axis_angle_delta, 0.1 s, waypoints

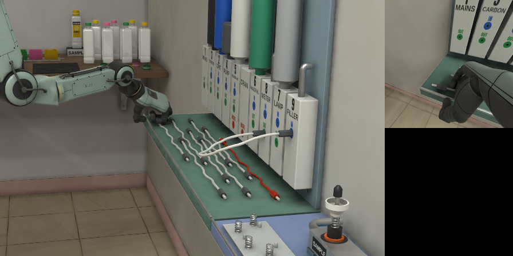R 620 302 -2, 2 48 -88, 100 -4 0, 18, tips 22 28 128, 24 78 130, 8 53 90, -13 48 80. Camera 163 -1747 552, 27 93 -26, 96 -28 2

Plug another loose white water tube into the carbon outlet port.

position: -0.1 0.1 0.0; rotation: 0.88 0.44 0.18 0.1; thumb: 0.0 -0.1 0.0; index: 0.0 -0.3 0.0; middle: 0.0 0.0 0.0; ring: 0.0 0.0 0.0
